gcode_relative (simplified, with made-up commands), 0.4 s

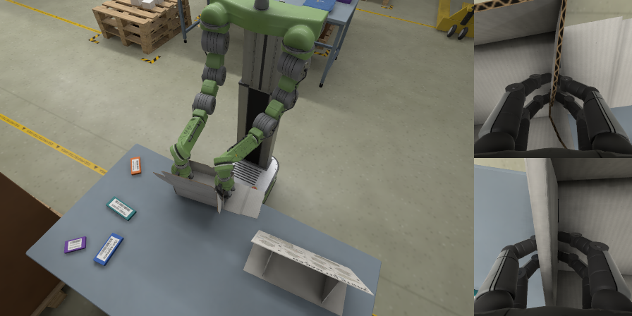R 589 -128 818, 6 -10 -99, -15 98 -11, 5, tips 19 -7 143, 18 13 142, -18 13 143, -18 -7 142. L 544 102 821, 0 1 -100, 3 100 1, 0, tips 18 5 146, 18 -8 146, -18 -5 145, -18 10 147. Base. Camera 1079 416 1959, -54 -25 -80, -46 89 2

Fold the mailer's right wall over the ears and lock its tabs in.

T1 G91 G1 X0.0 Y0.1 Z-1.7 A-1.5 B0.1 C-0.1 S0.0
T1 M100 (index) 0.0 -1.5 -0.5
T2 G91 G1 X0.0 Y0.0 Z-0.5
